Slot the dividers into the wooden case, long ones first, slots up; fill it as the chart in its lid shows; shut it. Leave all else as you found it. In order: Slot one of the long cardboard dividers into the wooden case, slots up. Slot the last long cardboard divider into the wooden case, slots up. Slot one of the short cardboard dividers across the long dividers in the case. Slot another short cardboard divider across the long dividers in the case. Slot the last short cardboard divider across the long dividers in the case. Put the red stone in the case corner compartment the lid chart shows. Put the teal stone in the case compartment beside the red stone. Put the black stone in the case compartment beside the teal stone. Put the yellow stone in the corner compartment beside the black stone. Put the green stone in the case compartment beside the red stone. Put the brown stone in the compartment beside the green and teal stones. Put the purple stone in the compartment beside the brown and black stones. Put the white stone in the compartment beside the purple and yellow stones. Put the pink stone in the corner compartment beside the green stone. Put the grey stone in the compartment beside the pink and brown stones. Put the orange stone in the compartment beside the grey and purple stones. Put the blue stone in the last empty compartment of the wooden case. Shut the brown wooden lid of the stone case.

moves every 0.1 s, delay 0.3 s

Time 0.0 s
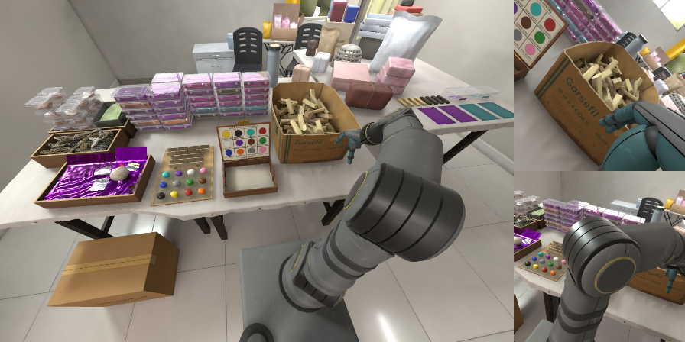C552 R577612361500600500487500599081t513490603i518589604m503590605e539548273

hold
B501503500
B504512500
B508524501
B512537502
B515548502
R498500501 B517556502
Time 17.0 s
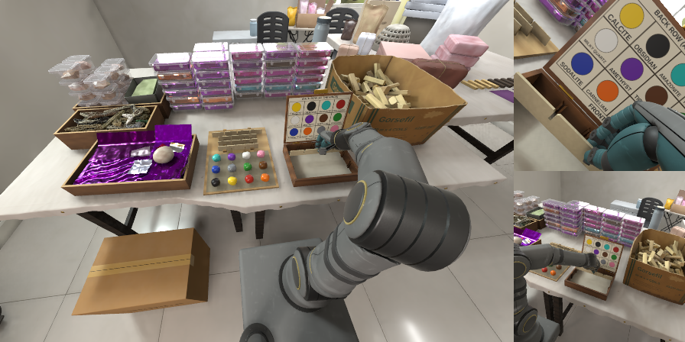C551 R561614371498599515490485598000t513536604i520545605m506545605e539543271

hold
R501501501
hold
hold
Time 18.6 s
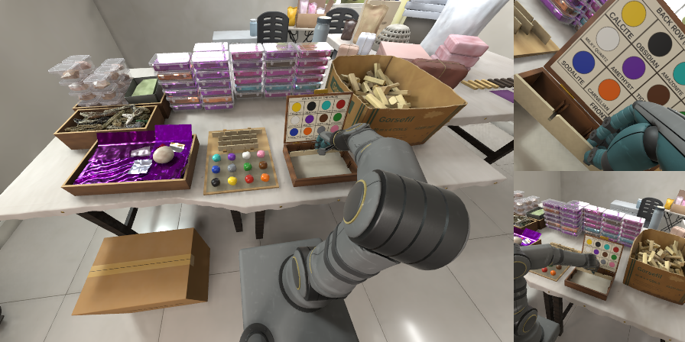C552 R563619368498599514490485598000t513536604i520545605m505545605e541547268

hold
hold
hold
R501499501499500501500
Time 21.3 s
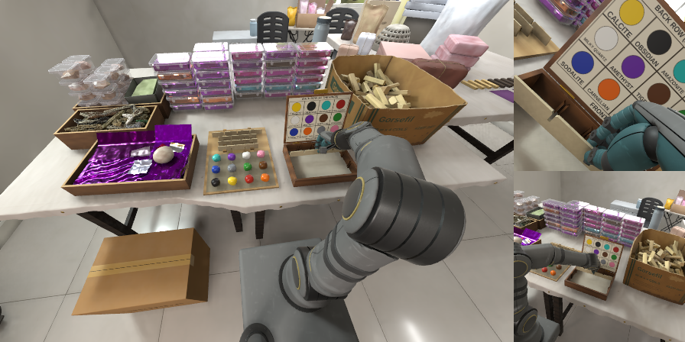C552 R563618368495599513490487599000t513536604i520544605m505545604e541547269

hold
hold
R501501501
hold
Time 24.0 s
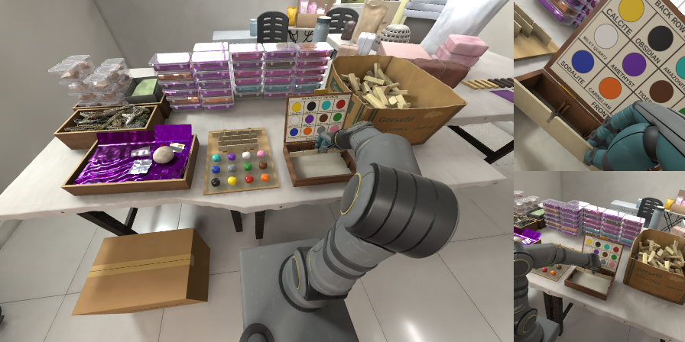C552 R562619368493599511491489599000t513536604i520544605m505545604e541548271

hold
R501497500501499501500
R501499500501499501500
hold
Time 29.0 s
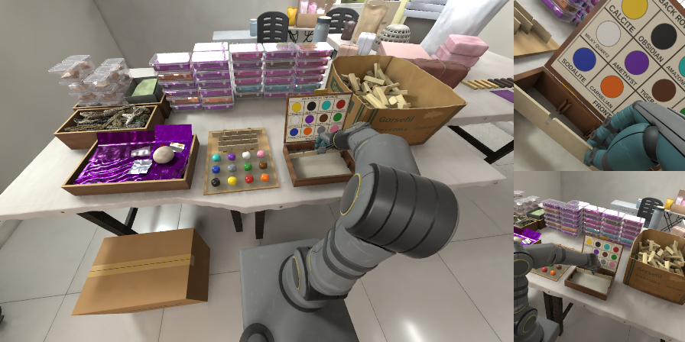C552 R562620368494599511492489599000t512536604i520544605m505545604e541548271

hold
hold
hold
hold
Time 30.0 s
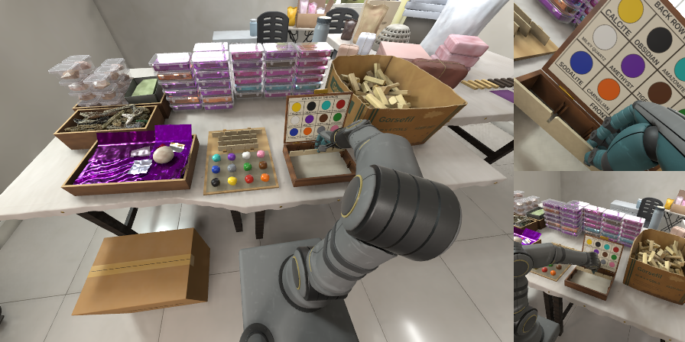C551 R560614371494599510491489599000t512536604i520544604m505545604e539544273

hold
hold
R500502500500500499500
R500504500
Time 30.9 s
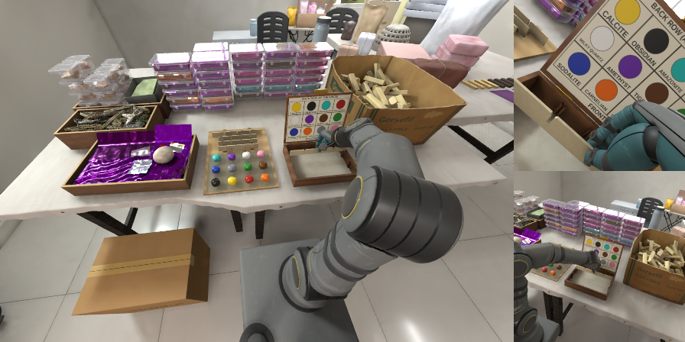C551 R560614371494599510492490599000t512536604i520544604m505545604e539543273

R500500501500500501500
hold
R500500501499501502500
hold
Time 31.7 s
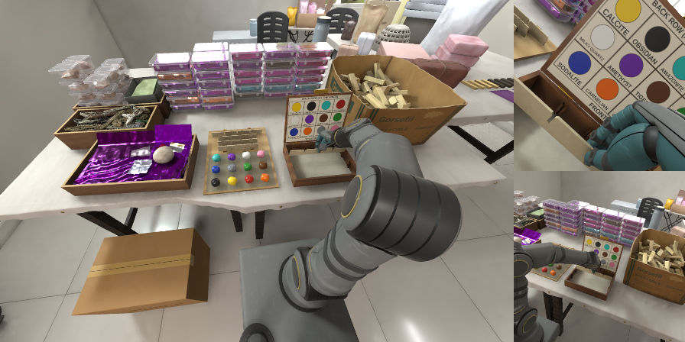C551 R560614371493599509493490599000t512536604i520544604m505545604e539544273

R500504501
R500508501500500499500
R500508501
hold
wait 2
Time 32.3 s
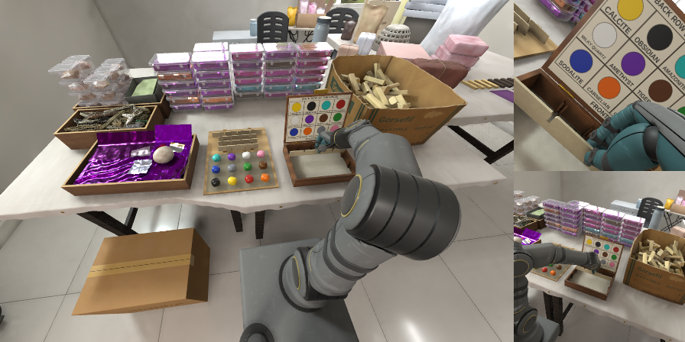C551 R560615371493599509493490599000t512536604i520544604m505545604e539544273

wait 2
R500500500501499498500
R500501500
R500504500
R500506500
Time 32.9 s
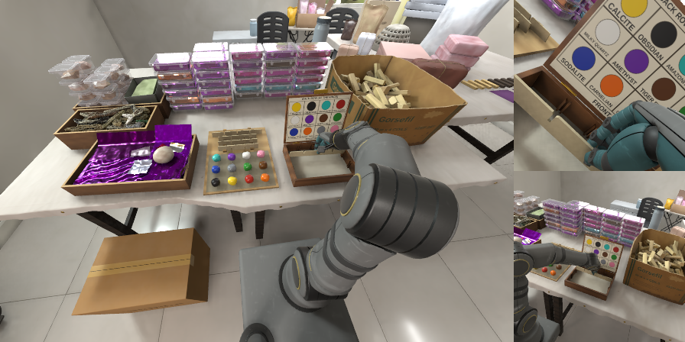C551 R560616371494599509493490599000t512536604i520544604m505545604e539544274

R500507501500500499500
R500508501
R500508501
R500508500
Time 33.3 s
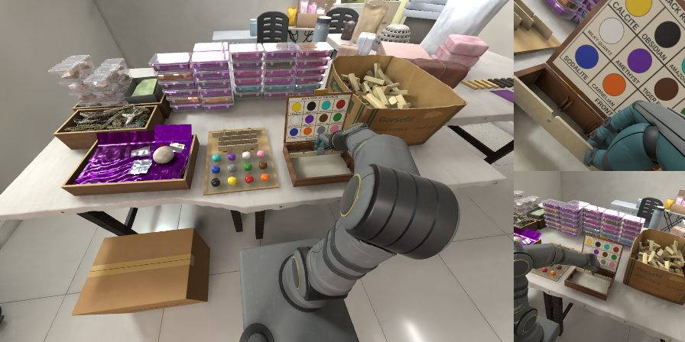C552 R562621368496599510492489599000t512536604i520544604m505545604e541548271

R500508500
R500508501
R500508501
hold
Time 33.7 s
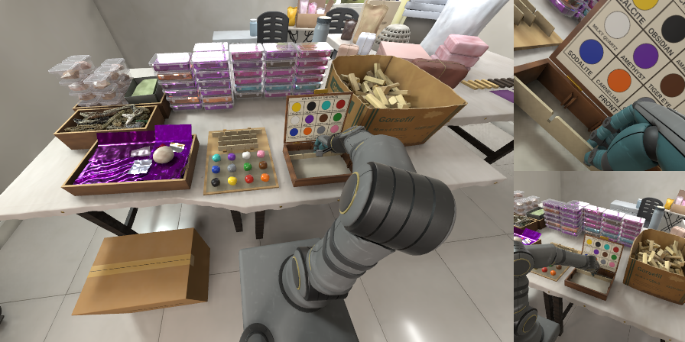C551 R560620371496599510492489599000t512536604i520544604m505545604e539544275

hold
hold
hold
Rt503529484i496485492m499486492
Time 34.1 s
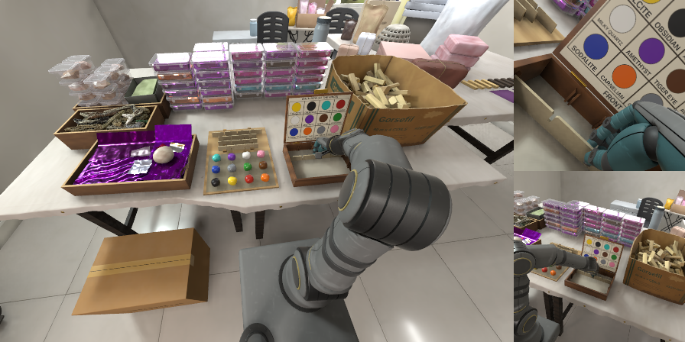C551 R560622371497599510492489599000t512536604i520544604m505545604e539544276

Rt501511496i499495498m500495498
R500500500t500499500i500501500m500501500
Rt500499500
Rt500499500i500502500m500502500
Rt500498500i500502500m500502500
R500500501t500494500i500505500m500505500
Rt500494500i500505500m500505500
Rt500496500i500503500m500503500
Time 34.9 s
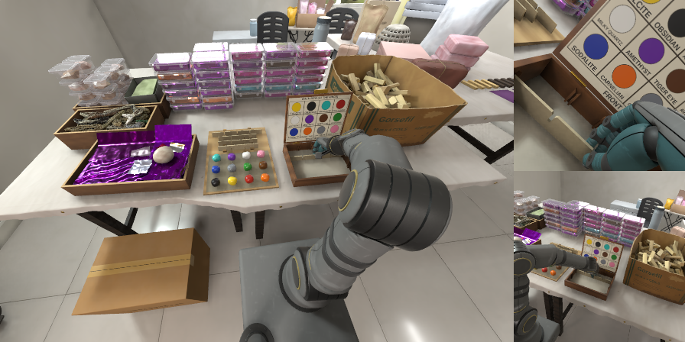C552 R562626368497599510493489599001t512533604i520546605m505547605e540548273

R500499501
R500492500
R499483500
R494467500
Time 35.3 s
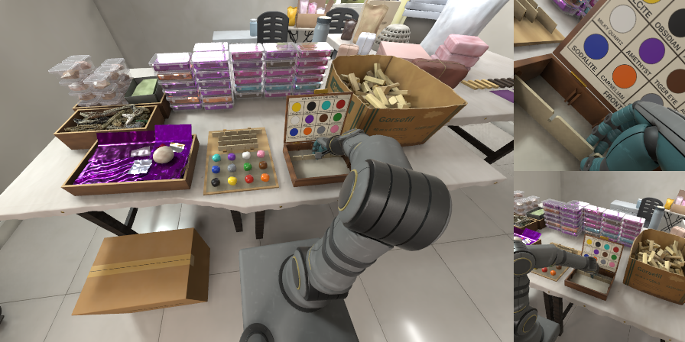C552 R562626368497599510493489599011t512528604i520551605m505551605e540548273

R484457499
R466461498
R448474497
R434488497
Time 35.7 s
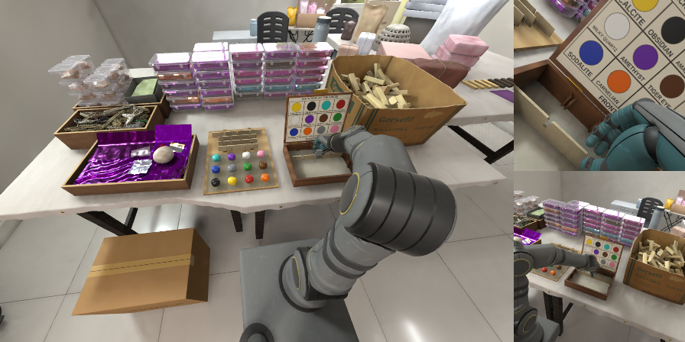C551 R560618371496599510492489599011t512527604i520551605m505552605e539544274

R428496498500500499500
R426498502
R426499508
R427500516501499500500
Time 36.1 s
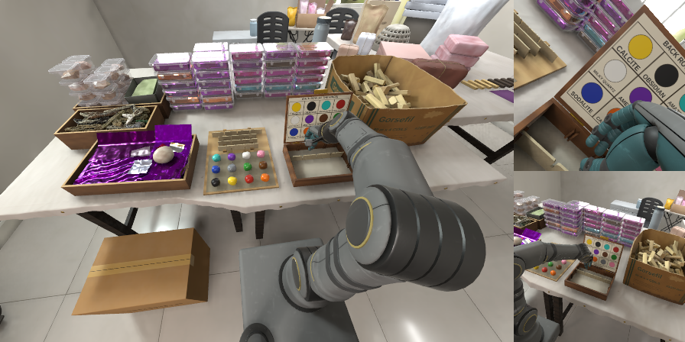C551 R550608370497599510492490599011t512527604i520551605m505552605e538543266

R429500524
R432500532
R435500539
R439500545
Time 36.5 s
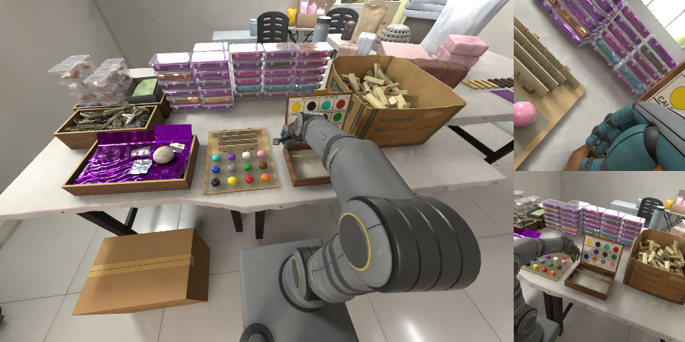C552 R526612369498599510492490599011t512527604i520551605m505552605e537547263

R443500549501500500500
R445500551
R446501552
R449505550
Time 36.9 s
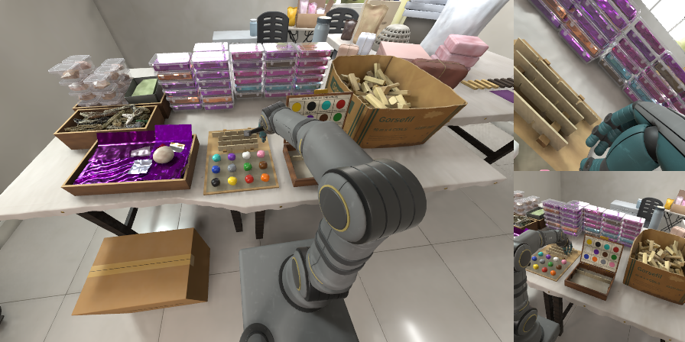C552 R506612379498599511491489599011t512527604i520551605m505552605e534548276

R453510546
R466516535501499500500
R479519522
R491515511
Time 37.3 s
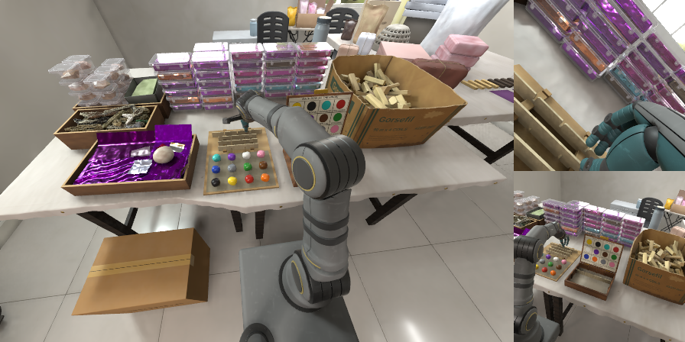C552 R489612395499599511491489599011t512527604i520551605m505552605e528555294

R497509504
hold
hold
hold
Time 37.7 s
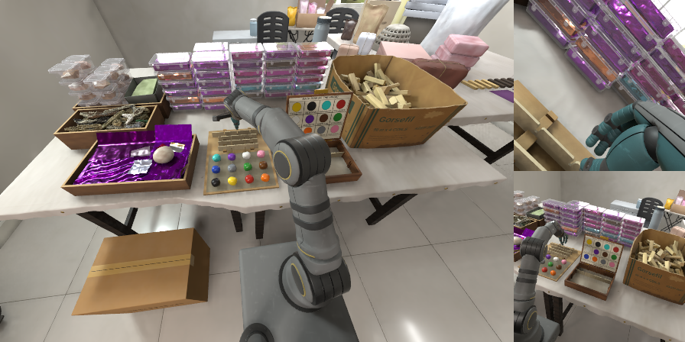C552 R480617404499599511490489599011t512527604i520551605m505552605e523563304

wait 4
R501499500
hold
hold
R501506501
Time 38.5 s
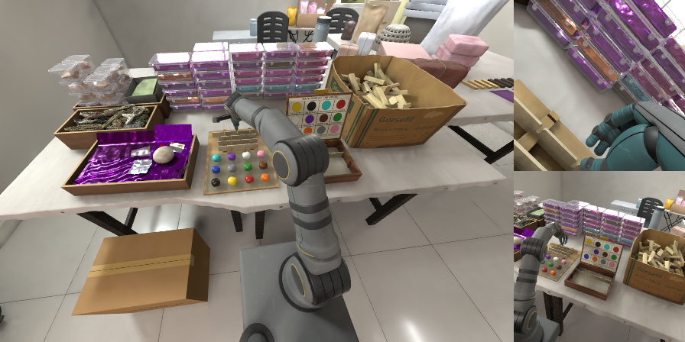C552 R480618404499599512490488599011t512527604i520551605m505552605e523563304

R501513501
R501520501
R501521501t500503500i500499500m500498500
R501516500t500505500i500497500m500496500
R501510500
Rt500505500i500496500m500496500
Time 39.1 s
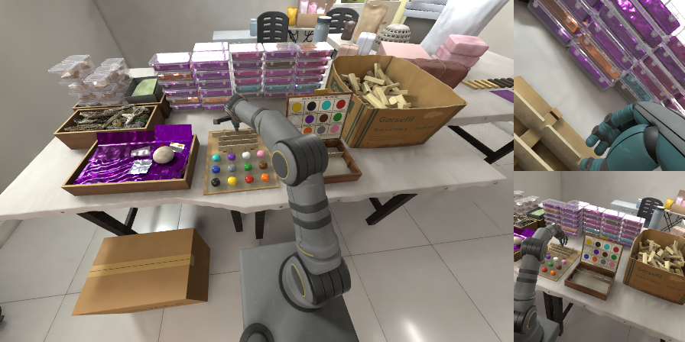C552 R480621404499599512490488599011t512527604i520551605m505552605e522564305

Rt500504500i500496500m500496500
Rt500504500i500496500m500496500
Rt500499500i500496500m500501500
Rt501509497i499497499m500497498
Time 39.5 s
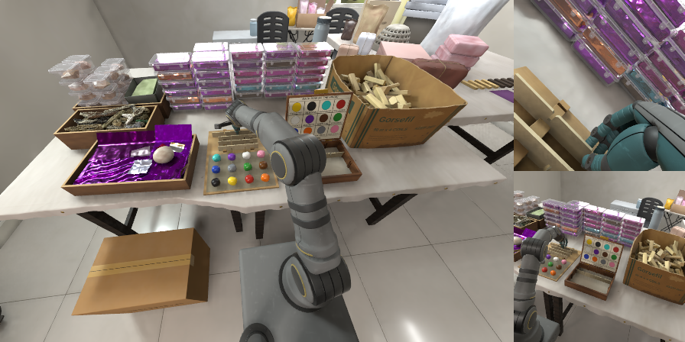C552 R480625404499599512490488599003t512532604i520548605m505548605e522564305

Rt503525488i497490495m499489494
R501499500t506537477i495484491m498483490
R501491500t506538473i495481489m498482488
R501482500t506537474m498482488
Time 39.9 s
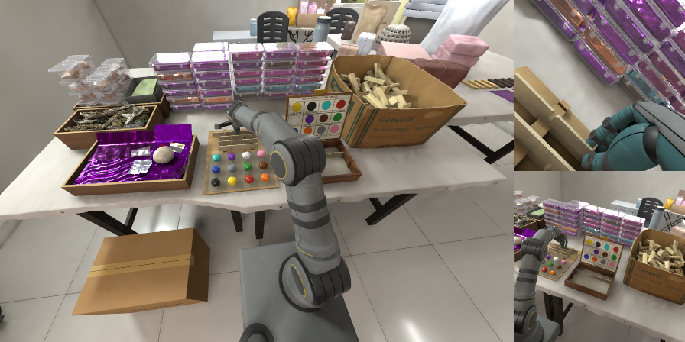C552 R480625404499599512490488599000t512533605i521545605m505546605e522564305

R502466497
R505456490t506536475
R514458473m498481488
R522469455
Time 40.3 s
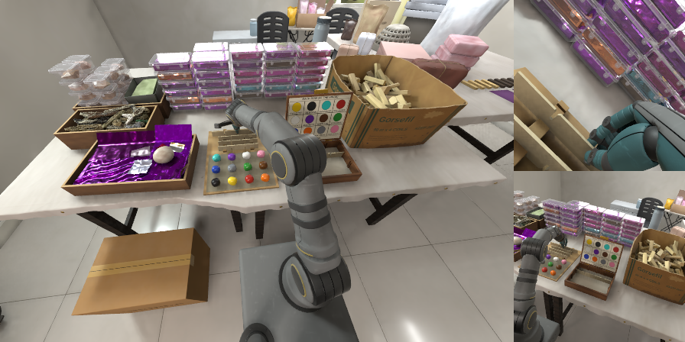C552 R480623404499599512490488599000t513536604i520545605m506545604e522564305

R530483441
R534492434
R538497433
R542499434
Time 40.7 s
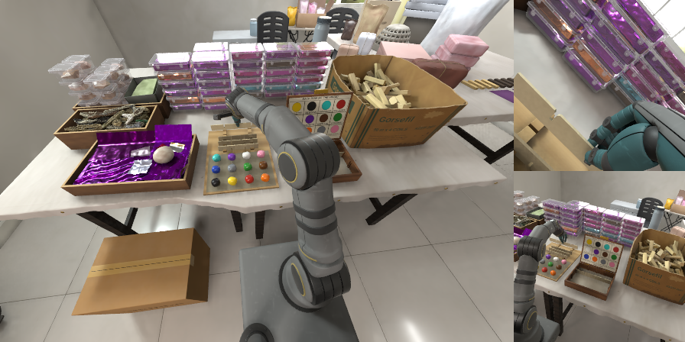C552 R483612398498599512490488599000t512536604i520545605m505545604e526558298

R550500440
R556500446
R564500456
R569500465
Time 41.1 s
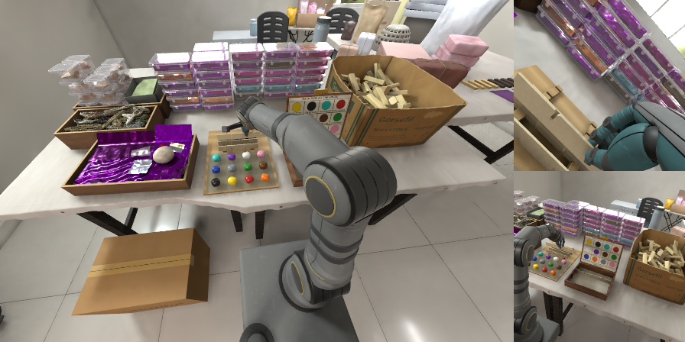C552 R492609381498599513490487599000t512536604i520545605m505545604e532549277

R573500475500500500500
R576499482
R577499486
R578499489
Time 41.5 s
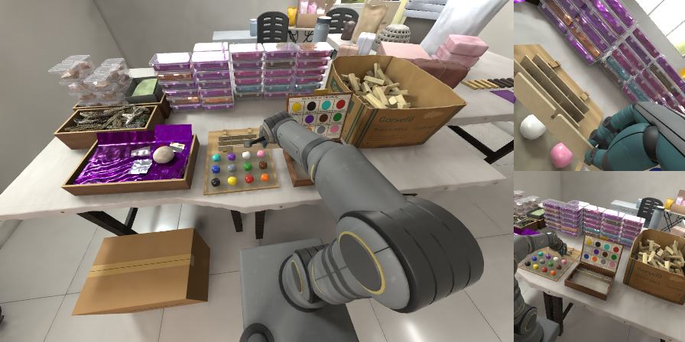C552 R512609363499599512490487599000t512536604i520545605m505545604e538547258

R577499489
R576500490
R571502490
R563506491
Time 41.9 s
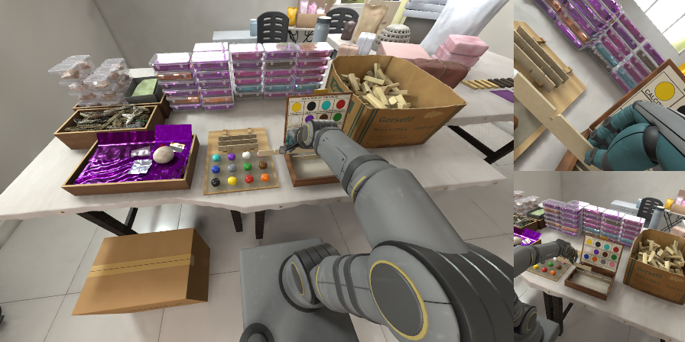C552 R535609358498599513490487599000t512536604i520545605m505545604e543549250

R546512493
R529517496
R514515498
hold
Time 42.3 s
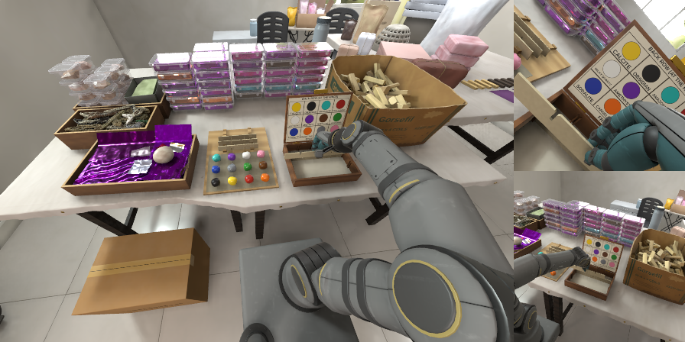C551 R555605358498599513489487599000t512536604i520545605m505545604e547546251

hold
hold
R500501501
hold
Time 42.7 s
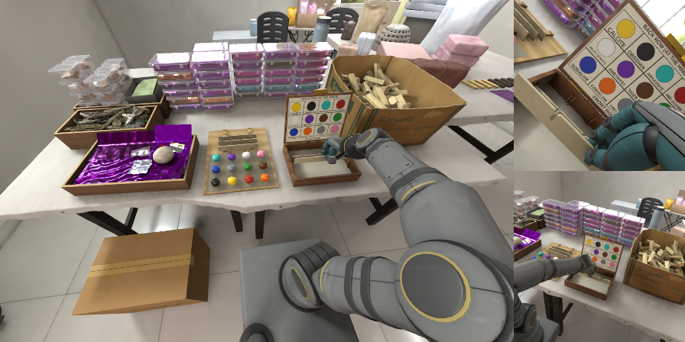C551 R562609356498599513489487599000t512536604i520545605m505545604e549546252

hold
R499502500501500499500
R499504500501500498500
R499508500
R499510500500500498500
R499508500
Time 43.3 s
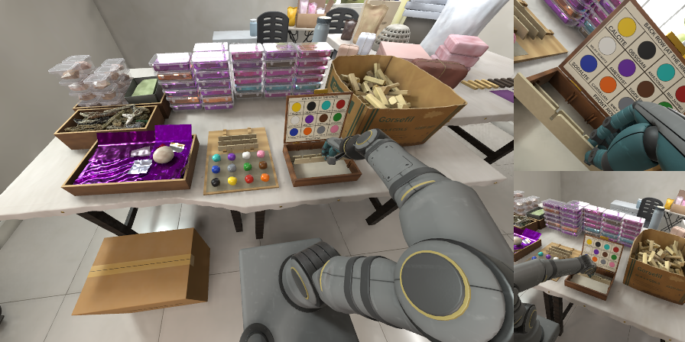C551 R562610356499599513489487599000t512536604i520545605m505545604e549546252

R498506500
R499504500500500502500
R500504501500500503500
R501503501t506535476
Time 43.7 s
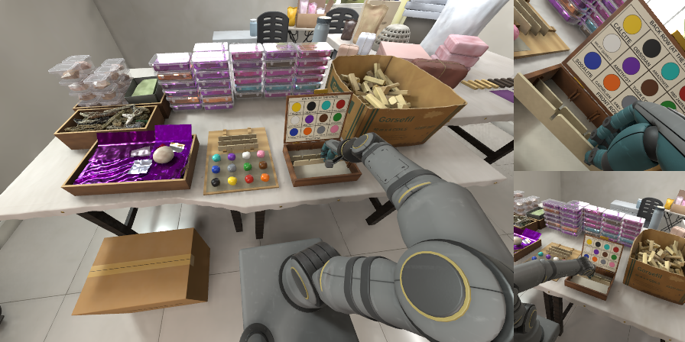C551 R562612356501599513489487599000t512536604i520545605m505545604e549546252

R501502501500500502500
hold
hold
hold
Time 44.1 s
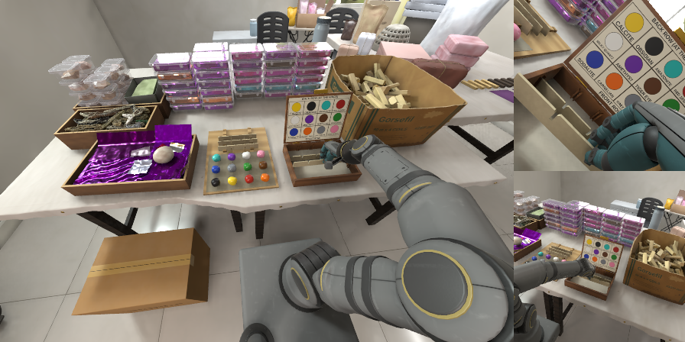C551 R562614356499599513489487599000t512536604i520545605m505545604e550546252

hold
hold
hold
R500501501
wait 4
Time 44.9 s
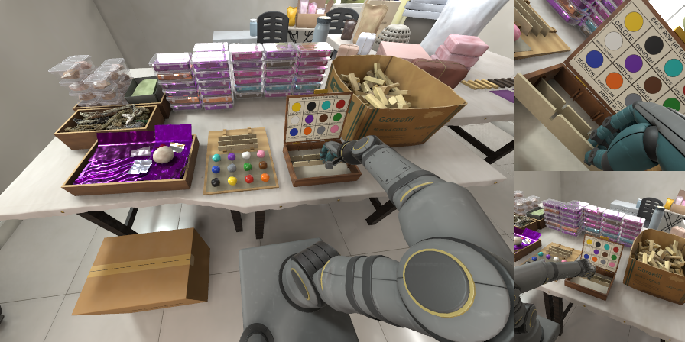C551 R562614356498599513490486599000t512536604i520545605m505545604e550547253

R500504500
R500508500
R500508500
hold
hold
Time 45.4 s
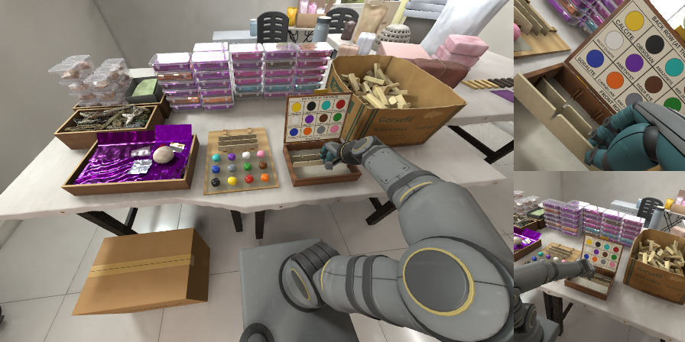C551 R562615356498599513490486599000t512536604i520545605m505545604e550546253

hold
R500501501
hold
hold
hold
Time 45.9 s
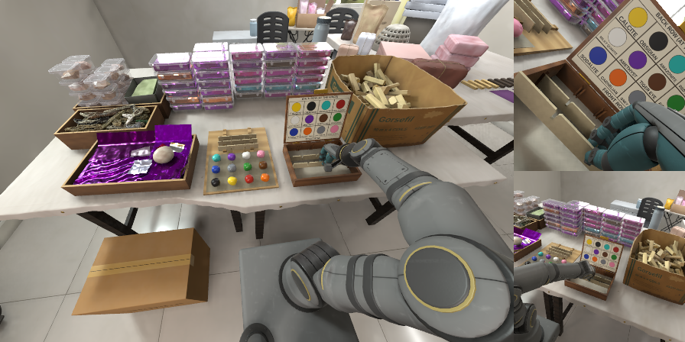C551 R562616356498599513490486599000t512536604i520545605m505545604e551546253

hold
R500501501499499500500
R500503501
R500506501
R500507500
R500508500500500499500
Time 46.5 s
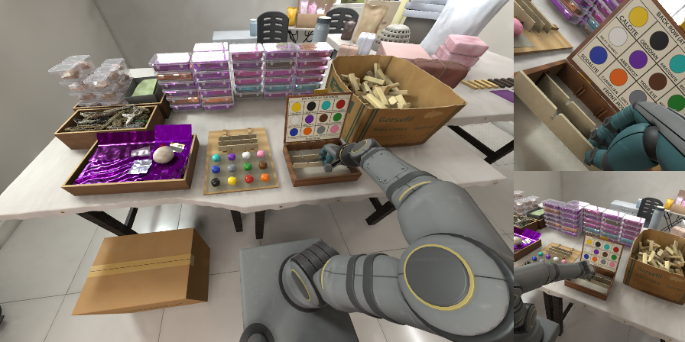C551 R562617356498599513489487599000t512536604i520545605m505545604e551546253

R500508500
R500509500
R500509501t505535477
R500508501
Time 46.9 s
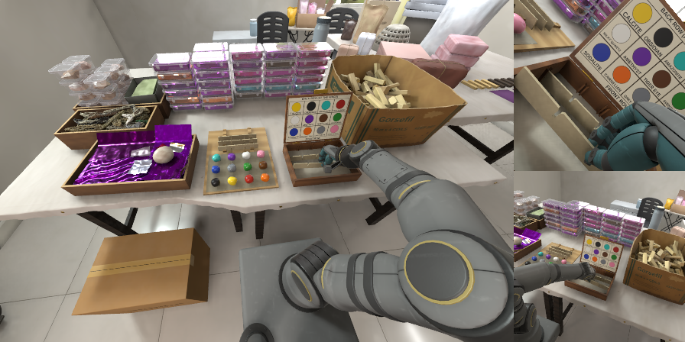C551 R562619356498599513489487599000t512536604i520545605m505545605e551546254

R500507501
hold
hold
hold
